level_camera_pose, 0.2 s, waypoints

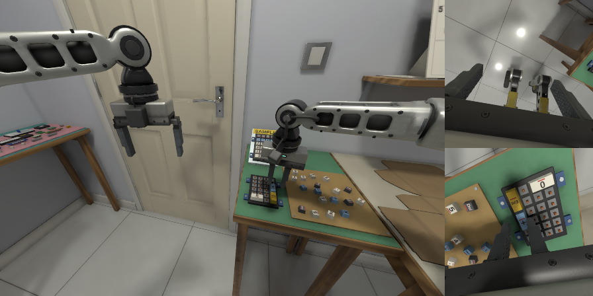R 165 307 346, 0 100 0, -93 0 38, 26. L -165 182 316, 0 100 0, 100 0 0, 110. Base. Camera 354, 0 48 88, 100 0 0
R541577336500600500407500538026 L459545329500600500600500500110 B500500500

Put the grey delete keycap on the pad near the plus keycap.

R544574331500600500427500569026
